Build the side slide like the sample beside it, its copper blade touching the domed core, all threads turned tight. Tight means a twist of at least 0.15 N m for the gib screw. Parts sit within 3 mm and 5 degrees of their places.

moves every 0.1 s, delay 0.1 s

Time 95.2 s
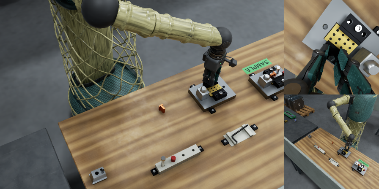C553 R574766474500600500437500422022e469653448

R500499501500448500500
R500500499500464500500e499508498
R500500499500485500500
hold
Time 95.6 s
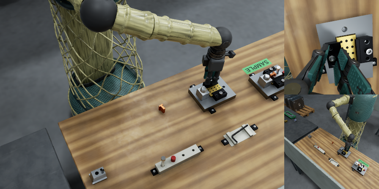C553 R574766474500600500502500400022e468656447

R500500501
R500500501500500500500
hold
R500500500500501500478
R500500500500505500500
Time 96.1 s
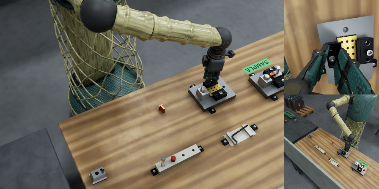C553 R573766474500600500505500400022e468657446

R500500500500514500500
R500500501500531500500e503496502
R499500501500545500500
R499500501501550500500e502494502
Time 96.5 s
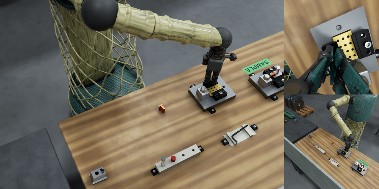C553 R574766474501600500472500404007e468655447

R499501501501551500500
R499501501501551500500e503492503
R499501501500551500500e503493503
R499501501500551500500
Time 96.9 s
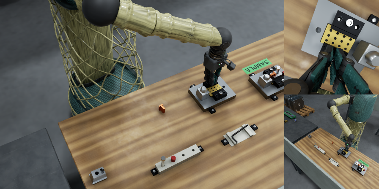C553 R574766474501600500414501450006e470652448

R499501501501551500500e504491504
R499501501501552500500
R499501501501552500500e505490505
R499501501501552500500e505491505
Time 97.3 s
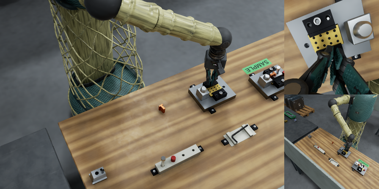C553 R574766474501600500403501524006e472648450

R499501501501553500500e505491505
R499501501501553500500
R499501501501553500500e507487508
R499501501501554500500e507488508
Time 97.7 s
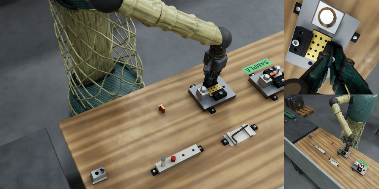C553 R574766473501600500448501586006e474643453

R499501501501554500500
R499501501501553500500e508486510
R499501501501553500500
R499501501501554500500e510486512
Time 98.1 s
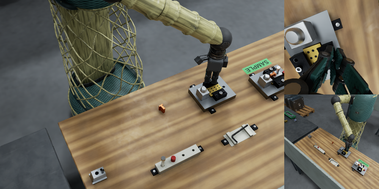C553 R574766473501600500526500597006e478637457

R499501501501554501500
R499501501501553501500e511485515
R498501501500553500500e512485516
R498501502500554500500
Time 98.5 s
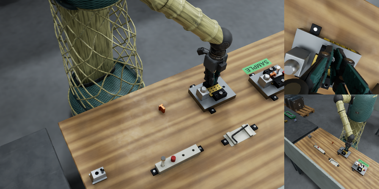C553 R574766473500600500587500549006e482630463

R498501502501554500500e514484519
R498501502501553501500
R498501502501553501500e515486522
R498501502501553501500
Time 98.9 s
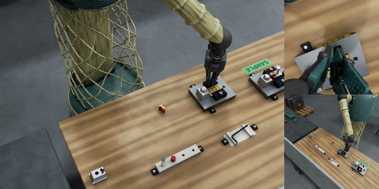C553 R574766473500600500596500471006e488623471

R498501502501553500500e516487525
R498501502500554500500e516488525
R498501502500553501500
R498501502501537501500
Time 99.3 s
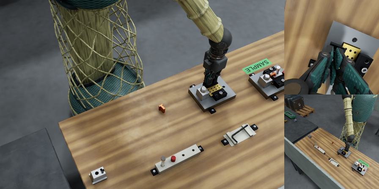C553 R574766473501600500554499416006e494617481

R498501502500516501500
hold
hold
R498501502500495500515
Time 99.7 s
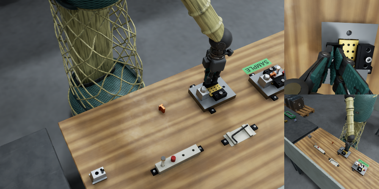C553 R574766473500600500523499403006e498615487

R498501502500488500500
R498501502500472501500e490508483
R500500500500455501500
R501500499500448500500
